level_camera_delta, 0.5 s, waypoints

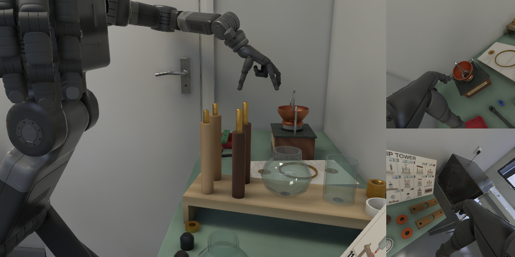R -111 28 279, 0 100 0, 36 0 -93, 96, tips 15 -12 123, 21 106 124, 4 106 125, -13 107 122, -28 104 102. L 208 157 1076, 1 100 0, -99 1 16, 96, tips 15 12 123, 24 -106 124, 7 -106 125, -10 -40 65, -22 -39 59. Base. Camera 377, -1 26 96, 100 3 0

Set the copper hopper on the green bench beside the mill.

R501500499500500500500 L582456435500499500500t500500501i500500500m500500500r500500500l500500500 B500500500
